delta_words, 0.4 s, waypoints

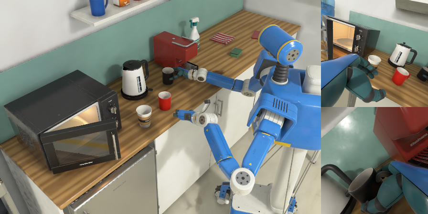R 26 1202 1868, -93 18 -32, -32 0 95, 70, tips 13 5 125, 20 90 125, 4 91 125. L 99 1093 1337, 4 54 84, 100 0 -5, 42, tips 15 -19 124, 21 -75 126, 4 -75 125. Base. Camera 2171, -2 62 79, 100 3 0

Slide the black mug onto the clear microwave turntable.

R right 8 up 69 near 5 ccw 1 close 15t505537494i500475498m501486499 L right 1 up 1 near 1 tipaway 0 open 1t500500500i500500500m500500500 B500500500
